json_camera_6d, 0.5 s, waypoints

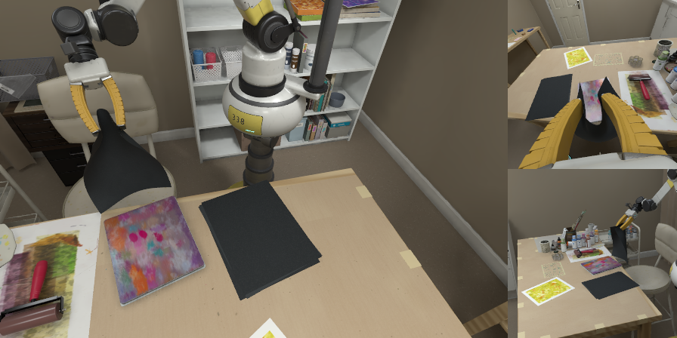R -342 -93 658, 35 94 -3, -88 32 -36, 37. Camera 685, 4 -70 -71
{"arm": {"position": [-0.342, -0.093, 0.658], "rotation": [0.327, -0.157, -0.932, -0.878, 0.315, -0.361], "gripper": 0.037}}

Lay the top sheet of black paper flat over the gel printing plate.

{"arm": {"position": [-0.289, -0.011, 0.601], "rotation": [0.339, -0.128, -0.932, -0.877, 0.316, -0.362], "gripper": 0.036}}
